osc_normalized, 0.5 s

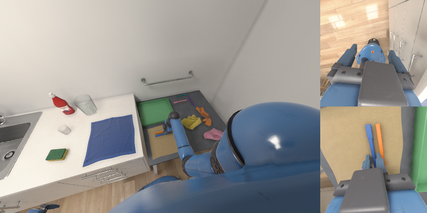R 459 -251 815, 4 23 -97, 98 -17 0, 18. L 251 515 877, 0 0 -100, 85 -53 0, 94. Base. Head -25 50. Camera 100 -32 1651, 58 -27 -77, -42 -91 0

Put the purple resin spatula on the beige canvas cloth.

[0.078, -0.305, 0.227, 0.068, -0.037, -0.391, 0.62, 0.000, 0.000, 0.000, 0.000, 0.000, 0.000, -1.00, 0.000, 0.000, 0.000, 0.000, 0.000]
